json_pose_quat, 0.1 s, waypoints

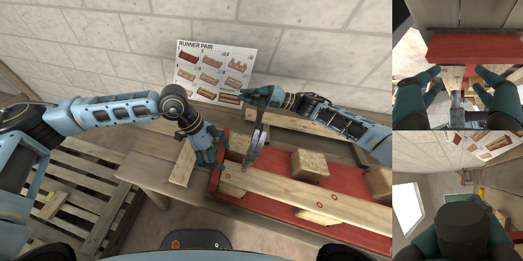R 602 -196 180, 38 93 -1, -7 2 -100, 0, tips 19 24 126, 19 34 141, -19 20 141, -19 -11 140. L 350 -71 124, -17 -55 -82, 95 -30 0, 59, tips 19 38 131, 19 -38 131, -19 -38 131, -19 38 131. Base. Head 0 50. Camera 132 -2 514, 63 0 -77, 0 -100 0
{"right": {"position": [0.602, -0.196, 0.180], "rotation": [0.696, -0.690, 0.163, -0.111], "gripper": 0.000, "thumb": [0.019, 0.024, 0.126], "index": [0.019, 0.034, 0.141], "middle": [-0.019, 0.020, 0.141], "ring": [-0.019, -0.011, 0.140]}, "left": {"position": [0.350, -0.071, 0.124], "rotation": [0.177, 0.770, 0.564, -0.241], "gripper": 0.059, "thumb": [0.019, 0.038, 0.131], "index": [0.019, -0.038, 0.131], "middle": [-0.019, -0.038, 0.131], "ring": [-0.019, 0.038, 0.131]}, "base": [0.000, 0.000, 0.000], "head": [0.002, 0.880]}

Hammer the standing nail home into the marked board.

{"right": {"position": [0.601, -0.195, 0.183], "rotation": [0.696, -0.689, 0.173, -0.101], "thumb": [0.019, 0.055, 0.092], "index": [0.019, -0.024, 0.124], "middle": [-0.019, 0.012, 0.140], "ring": [-0.019, -0.010, 0.139]}, "left": {"position": [0.349, -0.070, 0.124], "rotation": [0.173, 0.772, 0.565, -0.237], "gripper": 0.060}, "head": [0.000, 0.881]}
